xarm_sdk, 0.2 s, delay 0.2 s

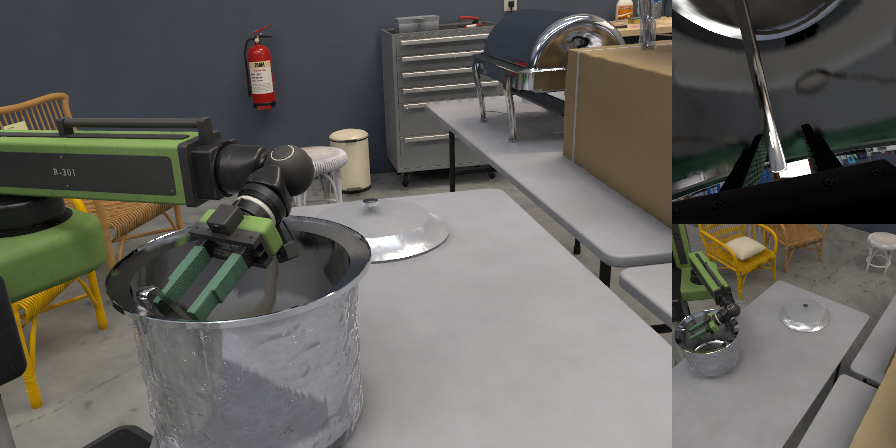R -9 -535 932, -90 -12 -41, 13 -99 0, 47. Camera -419 -1166 1287, 70 63 -34, 65 -76 -8
arm.set_servo_cartesian([-8.7, -535.4, 932.5, -179.7, 65.6, 7.6])
arm.set_gripper_position(366)

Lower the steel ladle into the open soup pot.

arm.set_servo_cartesian([-8.0, -535.1, 938.5, -179.7, 65.8, 7.6])
